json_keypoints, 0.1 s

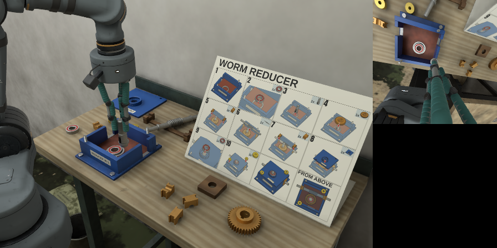R 385 6 141, -1 -1 -100, 84 -54 0, 19. Camera -104 -605 629, 65 53 -54, 62 -78 -1
{"arm": {"points": [385.3, 6.8, 261.2, 368.2, 16.3, 141.3, 400.9, -4.6, 141.2]}}

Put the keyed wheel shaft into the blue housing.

{"arm": {"points": [393.8, 45.6, 242.2, 381.9, 53.4, 122.2, 405.9, 37.4, 122.3]}}
